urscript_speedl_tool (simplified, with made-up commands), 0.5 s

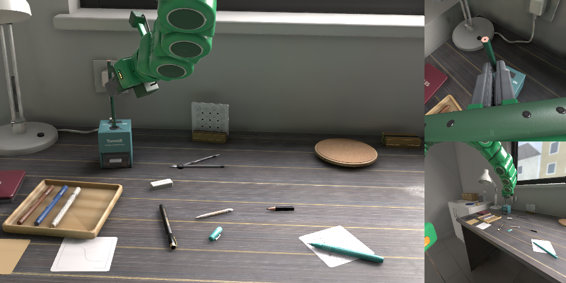R -190 309 956, -60 53 60, 70 -2 71, 7. Camera 489, 1 41 91, 100 -1 0

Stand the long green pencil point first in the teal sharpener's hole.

speedl(in_tool([-0.009, 0.000, 0.005, 0.00, 0.00, 0.00]), a=5)
rq_move(255)
